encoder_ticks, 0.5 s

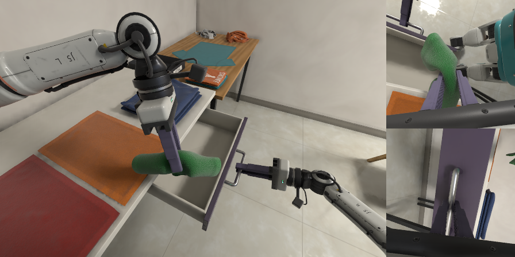R joints 7 45 -26 80 -53 53 -9, 470 -184 729, 37 88 -30, 13 27 95, 14. L joints 92 27 -79 103 -68 95 170, 354 40 963, -28 -17 -94, -96 0 28, 28. Torso joints 313. Base. Head 0 46. Camera 152 1 1284, 70 0 -72, 0 -100 0
2129,2555,1751,2960,1446,2648,1947,14,3091,2355,1146,3215,1277,3123,3984,28,313,0,0,2048,2049,2569

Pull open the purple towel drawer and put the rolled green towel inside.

2108,2579,1769,2958,1464,2671,1933,0,3092,2354,1146,3216,1277,3123,3987,28,314,0,0,2048,2049,2568
